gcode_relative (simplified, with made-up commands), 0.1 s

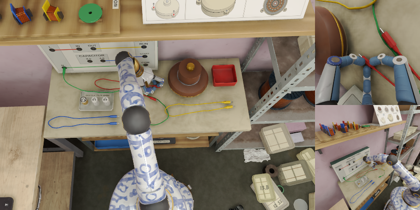R 588 -78 5, -14 -52 -84, 21 82 -53, 13, tips 0 -15 131, 13 6 131, -13 6 130. Base. Camera 55 -16 1129, 36 -4 -93, -13 -99 -1

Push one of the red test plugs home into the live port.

G91 G1 X0.0 Y0.0 Z0.0 A0.0 B0.0 C0.0 S9.2
